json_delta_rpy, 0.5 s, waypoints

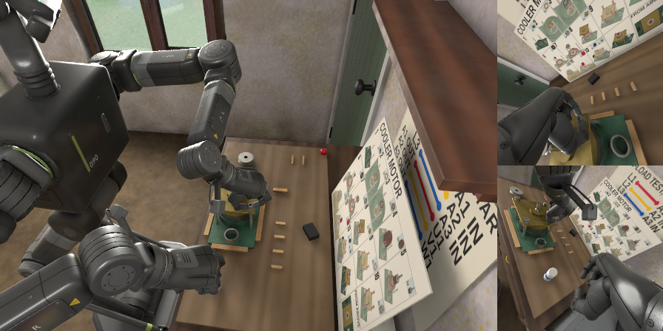R 394 -275 163, 0 0 -100, 82 58 -1, 9, tips 17 30 106, 18 65 108, 6 43 74, -10 40 66, -21 39 59. L 456 -39 104, -5 11 -99, -93 -37 0, 3, tips 19 -33 106, 18 -58 107, 7 -45 63, -10 -43 56, -22 -42 51. Base. Camera 546 -530 744, -13 70 -70, 99 15 -3

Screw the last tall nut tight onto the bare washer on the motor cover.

{"right": {"position": {"x": 0.2, "y": 0.3, "z": 0.1}, "rotation": {"roll": -0.1, "pitch": 0.0, "yaw": 0.0}, "thumb": {"thumb_x": 0.0, "thumb_y": -0.1, "thumb_z": 0.0}, "index": {"index_x": 0.7, "index_y": 0.6, "index_z": 0.0}, "middle": {"middle_x": 0.0, "middle_y": 0.0, "middle_z": -0.5}, "ring": {"ring_x": 0.0, "ring_y": 0.0, "ring_z": -0.1}, "little": {"little_x": 0.5, "little_y": 0.0, "little_z": -0.3}}, "left": {"position": {"x": 2.5, "y": -1.6, "z": -1.2}, "rotation": {"roll": -0.1, "pitch": -0.2, "yaw": -60.4}, "grip": 0.00, "thumb": {"thumb_x": 0.0, "thumb_y": -6.6, "thumb_z": -2.6}, "index": {"index_x": 1.0, "index_y": 7.2, "index_z": -3.8}, "middle": {"middle_x": 0.0, "middle_y": 0.7, "middle_z": -0.4}, "ring": {"ring_x": -0.1, "ring_y": -0.3, "ring_z": -0.1}, "little": {"little_x": 0.3, "little_y": 0.0, "little_z": -0.1}}, "base": {"forward": 0.0, "left": -0.1, "turn_left": 0.0}}
